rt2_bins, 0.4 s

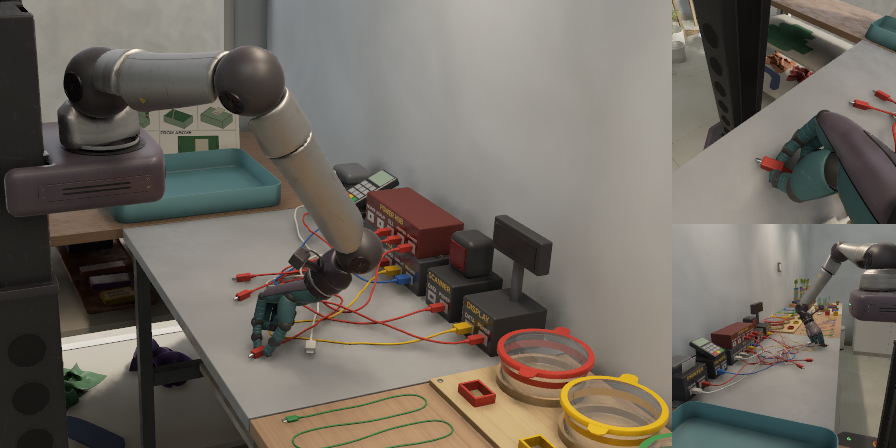R 265 -232 15, -39 -15 -91, -36 93 0, 1, tips 16 35 125, 16 59 126, 6 44 68, -10 41 60, -21 40 54. Base. Camera -267 -1593 799, 41 84 -36, 91 -42 4

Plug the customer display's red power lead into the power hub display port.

0 131 131 146 128 128 138 255 128 130 127 128 126 127 128 129 126 127 129 127 128 129 127 128 128 128
